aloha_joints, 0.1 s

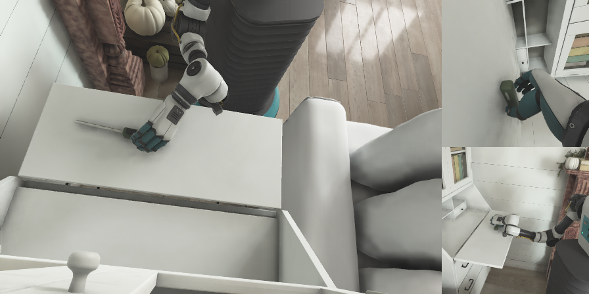R joints 15 21 105 -33 -76 10, 483 -479 815, -6 -70 -71, 92 -31 22, 44, tips 15 17 124, 21 77 126, 4 75 125, -12 75 122, -28 78 109. Torso joints 230. Camera 797 -451 1535, -33 21 -92, 21 97 15
[0.263, 0.362, 1.840, -0.571, -1.328, 0.178, 0.46, 0.015, 0.017, 0.124, 0.021, 0.077, 0.126, 0.004, 0.075, 0.125, -0.012, 0.075, 0.122, -0.028, 0.078, 0.109, 0.230]

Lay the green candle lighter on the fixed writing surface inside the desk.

[0.260, 0.367, 1.831, -0.568, -1.319, 0.188, 0.38, 0.015, 0.021, 0.124, 0.021, 0.071, 0.126, 0.004, 0.070, 0.125, -0.012, 0.070, 0.122, -0.028, 0.074, 0.109, 0.230]
